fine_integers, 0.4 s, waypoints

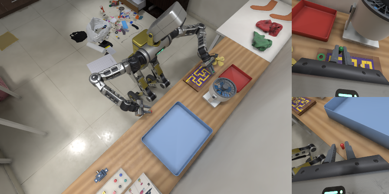R 345 -363 62, 52 60 -61, 75 -66 0, 29. L 505 255 80, 80 -4 -60, -5 -100 0, 12. Base. Camera 567 -647 1090, -28 30 -91, 72 69 1
34502,-36345,6158,-23029,-10449,-11303,2851,50472,25536,8017,27839,-720,13975,1203,0,0,0

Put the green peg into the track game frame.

34506,-36345,6158,-23033,-10450,-11302,2851,49053,30963,6478,28703,2709,14492,0,-10,0,2
